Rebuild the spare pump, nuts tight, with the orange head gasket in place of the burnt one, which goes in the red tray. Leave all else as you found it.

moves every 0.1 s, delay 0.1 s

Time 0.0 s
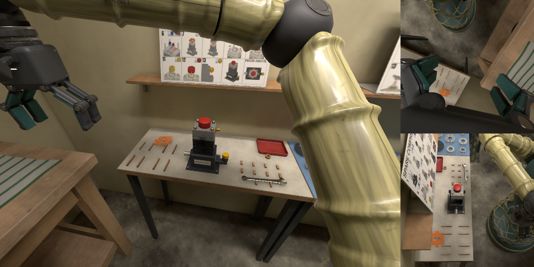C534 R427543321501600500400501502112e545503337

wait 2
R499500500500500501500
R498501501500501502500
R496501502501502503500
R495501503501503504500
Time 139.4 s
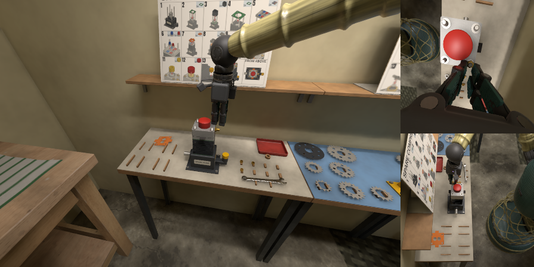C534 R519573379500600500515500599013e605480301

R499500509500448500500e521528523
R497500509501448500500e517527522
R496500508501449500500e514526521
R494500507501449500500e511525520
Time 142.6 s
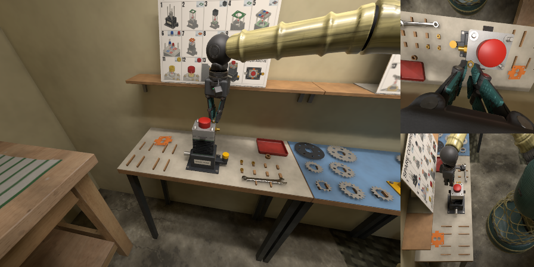C534 R515573385501600499402501520012e614501319

R498500500
R500500500
hold
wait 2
R501500500500503500510
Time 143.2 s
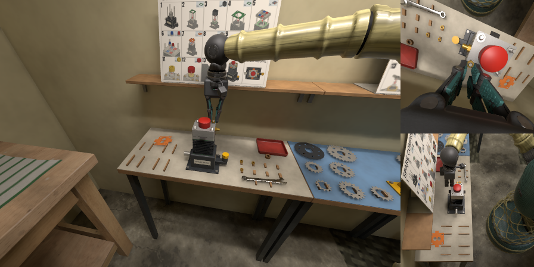C534 R514573385500600500401500511012e615502320

R504500499500521500507
R507500498499540500500e498484487
R507499495499549500500e497482484
R507500494500551500500e495479482
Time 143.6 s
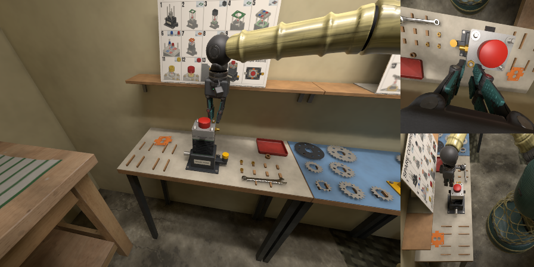C534 R517573385500600500413500549019e614497315

R506499493500551500500e492476480
R504499491500550500500e489475480
R502500491500550500500e487475480
R501499491500551500500e483474479
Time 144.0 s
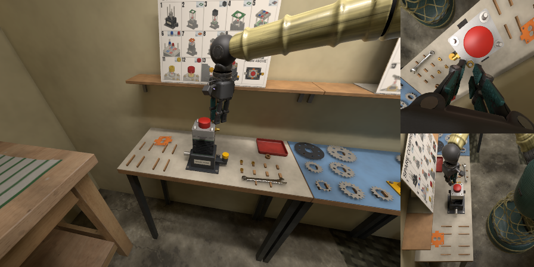C534 R519573381500600500471500596019e609486306

R499499491499551500500e479473478
R498499491499547500500e478475479
R498499494500529500500e486485487
R499499499500506500481
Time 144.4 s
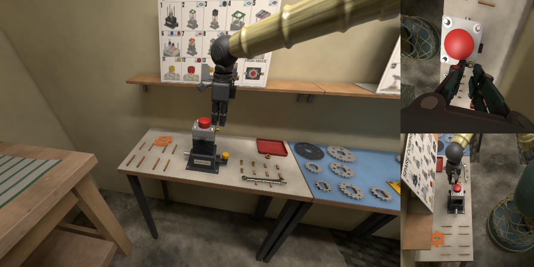C534 R519573378500600500541500591019e601476298

R501500504500480500500
R501500507500459500500e521522518
R501500509500450500500e524528523
R499500509501448500500e521528523
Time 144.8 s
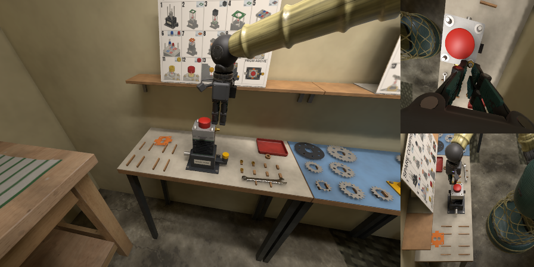C534 R519573380500600500505500600012e607484304

R497500509501448500500e517527521
R495500508500448500500e513526521
R494500507500449500500e510525520
R493500506501449501500e509524518
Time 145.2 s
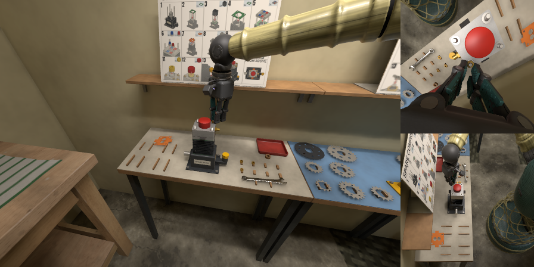C534 R518573383501600499434501575012e613495313

R492500504501449501500e507523517
R492500503501453501500e505521516
R495500501500470501500e503513510
R499500500500493501510e502504503
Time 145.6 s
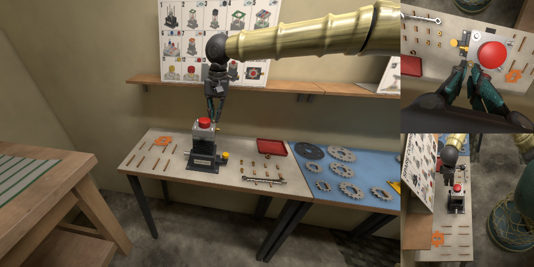C534 R515573385500600500401500514012e615502320

R503500499500520500507
R507500498500540500500e498484487
R507499495500549500500e498482483
R507500494500551500500e496479481
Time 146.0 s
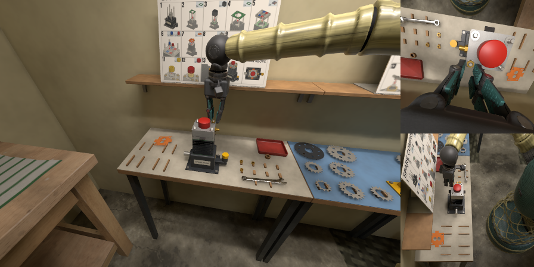C534 R517573385500600500413500549019e614497315

R506500493500551500500e492476480
R504499492500551500500e490475480
R502499491500551500500e487475479
R501499490500550500500e484474478
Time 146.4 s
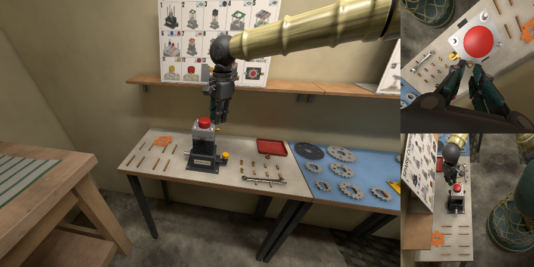C534 R519573382500600500472500596019e609486306

R499499490499550500500e480474478
R498499491499547501500e479475480
R498500495500529500500e486484487
R500499499500507500481
